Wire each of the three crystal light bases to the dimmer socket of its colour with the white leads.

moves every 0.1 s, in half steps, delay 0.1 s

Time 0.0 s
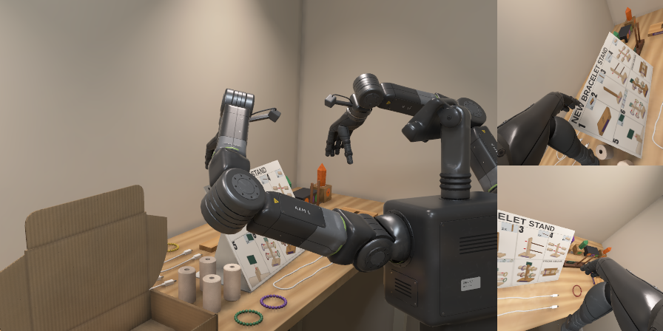C513 R568571604500600500467500594096t515488623i521606624m504606625r487607622l472604602e652543597 L490578563500600500533500406096t515512623i521394624m504394625r487393622l472396602e495566472

R503498500 L503498500
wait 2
R503500500
Re500494500 Le497498497
hold
Re500488500 L503498500e496496496
Le496496496
Re501486499 Le497492494
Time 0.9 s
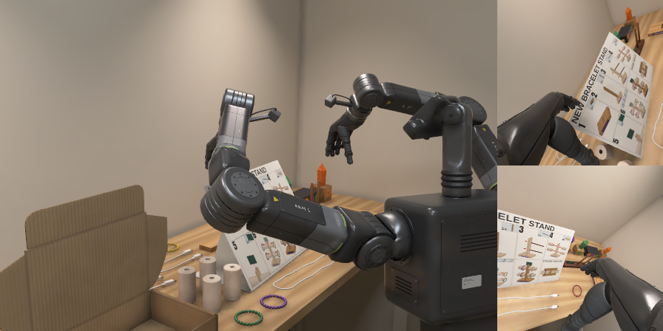C513 R568571604500600500467500594096t515488623i521606624m504606625r487607622l472604602e653541597 L490578563500600500533500406096t515512623i521394624m504394625r487393622l472396602e494565471

Re500488500 Le496494496
R503500500e500486500 Le494494494
Re500484500 Le494494494
Re500484500 Le494494494
Re500482500 Le494494494
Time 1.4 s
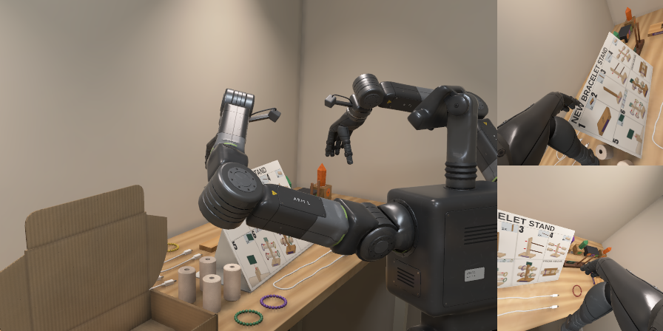C513 R568571604500600500467500594096t515488623i521606624m504606625r487607622l472604602e653537597 L490578563500600500533500406096t515512623i521394624m504394625r487393622l472396602e493563470

Re500480500 Le494492494
Re500480500 Le494492494
Re500480500 L503500500e494494494
Re500480500 Le494494494
Re499480501 Le493494496
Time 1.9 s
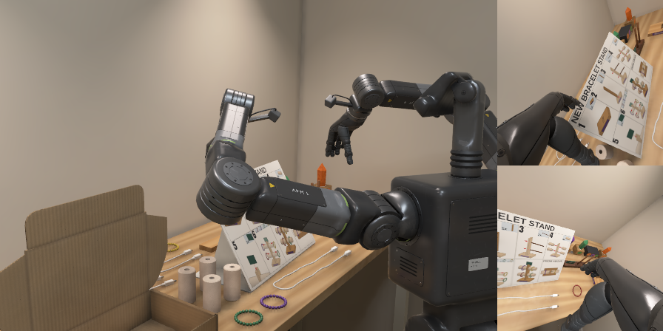C513 R568571604500600500467500594096t515488623i521606624m504606625r487607622l472604602e654532597 L490578563500600500533500406096t515512623i521394624m504394625r487393622l472396602e492560469

Re499478501 Le494496497
Re499478501 Le493498499
Re499480501 Le493500499
Re499478501 Le493502501
Re497478500 Le492508503
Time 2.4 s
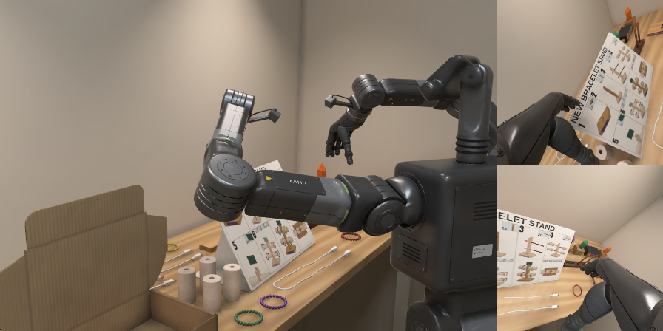C513 R568571604500600500467500594096t515488623i521606624m504606625r487607622l472604602e654527598 L490578563500600500533500406096t515512623i521394624m504394625r487393622l472396602e491559468

Re497478500 Le492514506
Re496480501 Le493512504
Re497480503 L501496501e500486494
Re497482503 Le507462484
Re496482501 Le510450479
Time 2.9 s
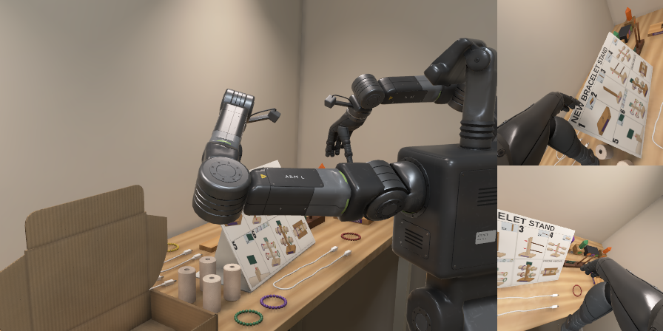C513 R568572604500600500467500594096t515488623i521606624m504606625r487607622l472604602e654522599 L489578563500600500533500406096t515512623i521394624m504394625r487393622l472396602e490557467

R503498500e496484501 Le508454483
Re496484501 Le507456484
Re496486501 Le507462487
Re496486501 L503496500e506466489
Re496488501 Le504472493
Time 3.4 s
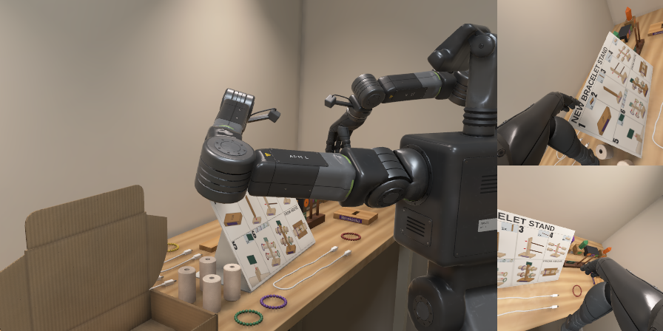C513 R568571604500600500467500594096t515488623i521606624m504606625r487607622l472604602e654518599 L490578563500600500533500406096t515512623i521394624m504394625r487393622l472396602e492547464

Re496490501 Le504476493
Re496492501 Le503480494
R504496499
Re497492500 Le501484496
hold
